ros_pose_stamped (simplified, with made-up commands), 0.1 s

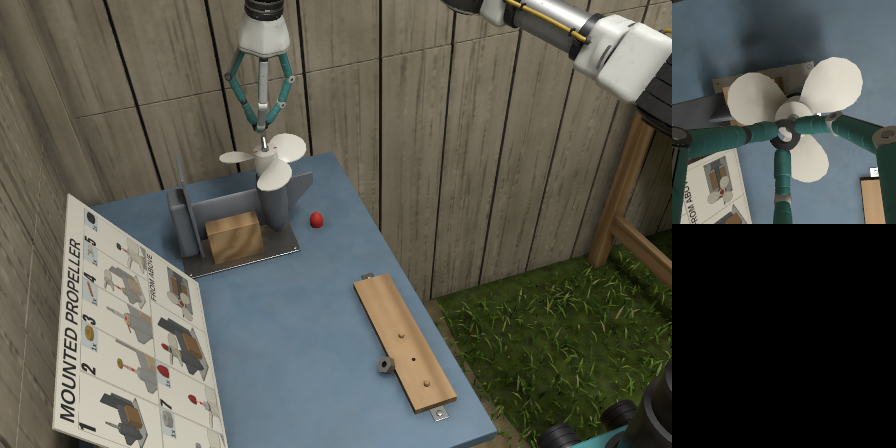R 592 -577 1039, 14 -11 -98, -75 64 -18, 18, tips 0 -12 198, 16 7 199, -15 7 199. Base. Camera 729 330 1583, -21 -72 -66, -95 32 -5
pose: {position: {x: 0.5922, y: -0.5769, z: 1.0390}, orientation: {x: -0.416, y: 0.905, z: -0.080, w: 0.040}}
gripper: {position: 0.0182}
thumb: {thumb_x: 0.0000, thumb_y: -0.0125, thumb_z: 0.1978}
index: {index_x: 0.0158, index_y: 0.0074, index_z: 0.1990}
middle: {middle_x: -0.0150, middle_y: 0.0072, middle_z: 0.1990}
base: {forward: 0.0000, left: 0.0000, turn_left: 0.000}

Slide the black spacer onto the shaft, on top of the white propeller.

pose: {position: {x: 0.5908, y: -0.5766, z: 1.0331}, orientation: {x: -0.413, y: 0.899, z: -0.133, w: 0.060}}
gripper: {position: 0.0032}
thumb: {thumb_x: 0.0000, thumb_y: -0.0024, thumb_z: 0.1944}
index: {index_x: -0.0020, index_y: 0.0000, index_z: 0.1930}
middle: {middle_x: 0.0019, middle_y: -0.0017, middle_z: 0.1927}
base: {forward: -0.0001, left: -0.0001, turn_left: 0.000}
